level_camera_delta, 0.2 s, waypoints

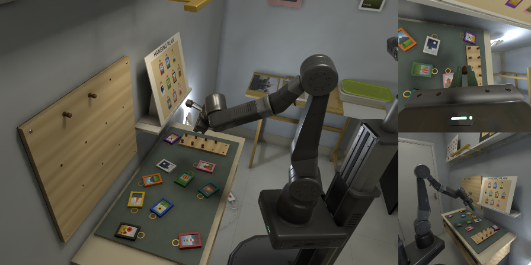R 32 724 1026, -27 83 49, 28 -42 86, 11. Base. Camera 953, 3 59 81, 100 -6 0

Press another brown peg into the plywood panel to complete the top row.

R476463475509497517489 B500500500
